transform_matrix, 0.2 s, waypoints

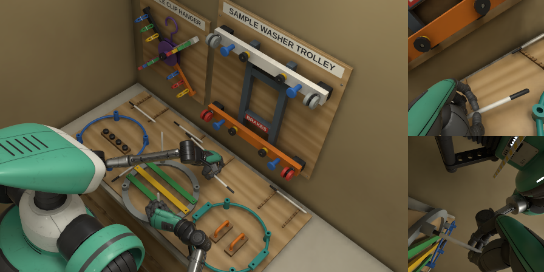R 344 -47 953, 56 79 -25, -80 59 4, 3, tips 14 37 124, 24 56 125, 6 56 125, -10 43 56, -22 42 51. L 600 -66 891, 1 -15 -99, -100 -4 0, 0, tips 18 -36 107, 21 -53 108, 7 -45 64, -10 -43 57, -22 -41 52. Base. Camera -187 -659 2204, 51 43 -75, 69 -73 6
right matrix: -0.185 -0.804 0.565 0.344 -0.178 0.592 0.786 -0.047 -0.967 0.045 -0.252 0.953; gripper: 0.003; thumb: 0.014 0.037 0.124; index: 0.024 0.056 0.125; middle: 0.006 0.056 0.125; ring: -0.010 0.043 0.056; little: -0.022 0.042 0.051
left matrix: 0.041 -0.999 0.006 0.600 -0.988 -0.041 -0.147 -0.066 0.147 0.000 -0.989 0.891; gripper: 0.000; thumb: 0.018 -0.036 0.107; index: 0.021 -0.053 0.108; middle: 0.007 -0.045 0.064; ring: -0.010 -0.043 0.057; little: -0.022 -0.041 0.052
base: 0.000 0.000 0.000

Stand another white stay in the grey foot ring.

right matrix: -0.185 -0.804 0.565 0.343 -0.178 0.593 0.785 -0.048 -0.967 0.045 -0.253 0.953; gripper: 0.005; thumb: 0.015 0.037 0.124; index: 0.023 0.057 0.125; middle: 0.006 0.057 0.125; little: -0.021 0.041 0.051
left matrix: -0.036 -0.998 0.057 0.599 -0.995 0.031 -0.093 -0.060 0.091 -0.060 -0.994 0.910; thumb: 0.018 -0.042 0.104; index: 0.020 -0.047 0.104; middle: 0.007 -0.045 0.063; little: -0.021 -0.041 0.052
